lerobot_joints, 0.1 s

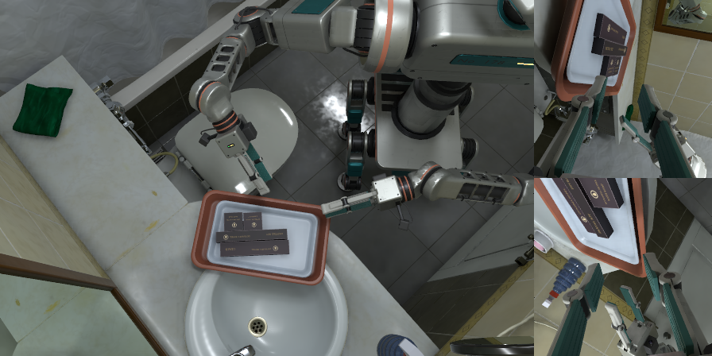R joints -27 53 60 115 -105 98 50, 423 -535 112, 56 52 -65, -78 7 -62, 50. L joints 66 -7 -79 90 -164 37 108, 488 -358 102, 27 -92 -27, 3 -28 96, 40. Torso joints 203. Camera 762 -509 1230, -30 -2 -95, -6 100 0
{"right_j1.pos": -27.1, "right_j2.pos": 52.6, "right_j3.pos": 60.4, "right_j4.pos": 115.2, "right_j5.pos": -104.6, "right_j6.pos": 98.4, "right_j7.pos": 49.9, "right_grip.pos": 35, "left_j1.pos": 66.0, "left_j2.pos": -6.7, "left_j3.pos": -79.4, "left_j4.pos": 89.7, "left_j5.pos": -164.0, "left_j6.pos": 37.3, "left_j7.pos": 107.6, "left_grip.pos": 28, "t1.pos": 203.1}

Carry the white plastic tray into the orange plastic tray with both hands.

{"right_j1.pos": -28.2, "right_j2.pos": 51.1, "right_j3.pos": 63.4, "right_j4.pos": 114.5, "right_j5.pos": -103.7, "right_j6.pos": 99.8, "right_j7.pos": 46.6, "right_grip.pos": 35, "left_j1.pos": 66.0, "left_j2.pos": -6.7, "left_j3.pos": -79.4, "left_j4.pos": 89.7, "left_j5.pos": -164.0, "left_j6.pos": 37.4, "left_j7.pos": 107.6, "left_grip.pos": 28, "t1.pos": 203.0}
